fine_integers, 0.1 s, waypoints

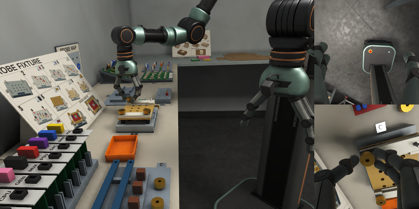R 535 -365 83, 0 1 -100, -57 82 1, 25, tips 0 -21 145, 12 20 146, -12 21 146. L 484 183 114, 0 0 -100, 0 -100 0, 126, tips 0 75 145, 12 -74 147, -12 -74 147. Base. Camera 941 367 348, -56 -75 -35, -79 61 -5
53532,-36455,8275,-9351,29979,100,2479,0,-2147,14529,1152,2026,14628,-1151,2058,14641,48401,18275,11423,-31414,3,27,12610,0,7515,14544,1152,-7409,14653,-1152,-7409,14653,0,0,0

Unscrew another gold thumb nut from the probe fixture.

53495,-36520,8253,-1455,31402,68,2505,0,-2170,14527,1151,2079,14625,-1151,2039,14636,48360,18251,11436,-31420,3,15,12610,0,7515,14544,1151,-7410,14652,-1151,-7410,14652,33,-2,8
